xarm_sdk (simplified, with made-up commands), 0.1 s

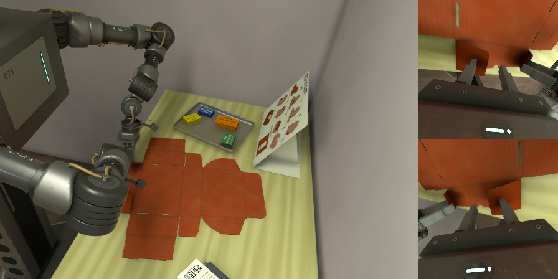R 345 8 63, -5 42 -91, 9 -90 -42, 50. L 331 143 63, 4 -42 -91, 10 -90 42, 50. Base. Camera 661 -691 917, -4 77 -64, 99 12 8
right.set_servo_cartesian([345.2, 8.5, 63.0, -155.1, 0.2, 6.1])
right.set_gripper_position(387)
left.set_servo_cartesian([330.9, 142.7, 63.0, 154.9, 0.3, 6.3])
left.set_gripper_position(387)
base.move(0.0, 0.0, 0.0)

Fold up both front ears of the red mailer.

right.set_servo_cartesian([343.2, 25.1, 33.2, -158.6, 0.1, 6.1])
left.set_servo_cartesian([332.2, 126.1, 33.2, 158.4, 0.4, 6.3])
base.move(-0.2, 0.0, 0.0)
